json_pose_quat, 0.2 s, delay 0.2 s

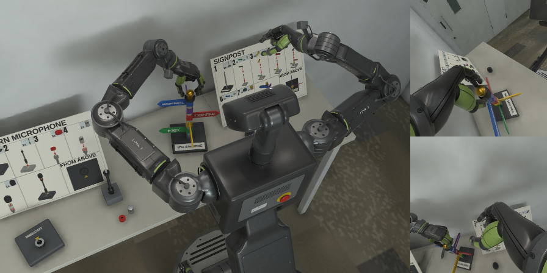R 382 -223 498, 33 70 -64, 90 -43 0, 26, tips 15 18 124, 15 76 126, 6 43 74, -10 40 66, -21 39 60. L 451 9 298, -16 3 -99, 20 98 0, 38, tips 16 -21 124, 24 -75 125, 6 -73 125, -10 -41 59, -22 -40 55. Base. Camera -491 480 1590, 48 -28 -83, -44 -90 5
{"right": {"position": [0.382, -0.223, 0.498], "rotation": [0.229, -0.764, -0.484, -0.359], "gripper": 0.026, "thumb": [0.015, 0.018, 0.124], "index": [0.015, 0.076, 0.126], "middle": [0.006, 0.043, 0.074], "ring": [-0.010, 0.040, 0.066], "little": [-0.021, 0.039, 0.060]}, "left": {"position": [0.451, 0.009, 0.298], "rotation": [0.080, -0.098, -0.992, -0.006], "gripper": 0.038, "thumb": [0.016, -0.021, 0.124], "index": [0.024, -0.075, 0.125], "middle": [0.006, -0.073, 0.125], "ring": [-0.010, -0.041, 0.059], "little": [-0.022, -0.040, 0.055]}, "base": [0.000, 0.000, 0.000]}

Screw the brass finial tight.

{"right": {"position": [0.382, -0.222, 0.498], "rotation": [0.228, -0.764, -0.485, -0.359]}, "left": {"position": [0.452, 0.011, 0.299], "rotation": [0.227, 0.188, -0.955, 0.047], "gripper": 0.037, "thumb": [0.015, -0.020, 0.124], "index": [0.024, -0.073, 0.125], "ring": [-0.010, -0.041, 0.064], "little": [-0.021, -0.039, 0.058]}}
